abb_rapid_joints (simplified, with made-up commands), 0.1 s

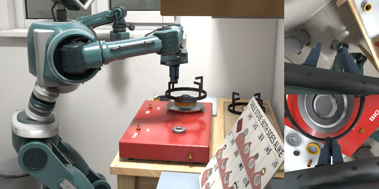R joints 98 5 -93 75 -82 89 -40, 482 37 182, 0 0 -100, -94 -33 0, 6. L joints 89 89 -70 120 -81 106 -128, 328 399 234, 0 1 -100, 33 -94 -1, 46. Torso joints 326. Base. Camera -94 -1648 602, 24 93 -26, 97 -25 -1
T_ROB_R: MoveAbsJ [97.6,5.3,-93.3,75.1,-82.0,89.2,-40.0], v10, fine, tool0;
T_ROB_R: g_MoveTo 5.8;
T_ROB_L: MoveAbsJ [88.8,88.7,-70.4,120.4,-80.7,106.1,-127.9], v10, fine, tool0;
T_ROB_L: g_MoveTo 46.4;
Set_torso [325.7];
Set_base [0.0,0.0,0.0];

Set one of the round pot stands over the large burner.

T_ROB_R: MoveAbsJ [94.7,4.8,-95.5,75.7,-84.5,86.5,-38.9], v200, fine, tool0;
T_ROB_R: g_MoveTo 0.0;
T_ROB_L: MoveAbsJ [88.7,88.8,-70.5,120.6,-80.8,105.8,-128.0], v20, fine, tool0;
Set_torso [327.4];
